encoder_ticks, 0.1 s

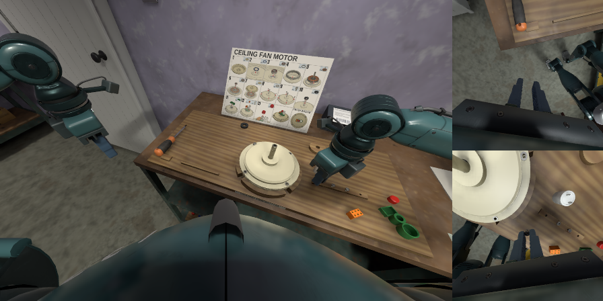R joints 75 70 -75 133 87 -94 38, 328 -261 97, 0 -1 -100, 41 -91 1, 10. L joints 123 70 -114 121 103 -91 3, 370 303 174, 0 0 -100, -71 -71 0, 20. Torso joints 386. Base. Head 0 48. Camera 108 0 462, 67 0 -74, 0 -100 0
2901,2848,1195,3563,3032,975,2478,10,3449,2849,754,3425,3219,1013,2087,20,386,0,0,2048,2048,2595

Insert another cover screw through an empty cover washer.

2902,2733,1200,3556,3027,945,2580,0,3448,2849,754,3425,3218,1014,2087,20,387,0,0,2048,2047,2594
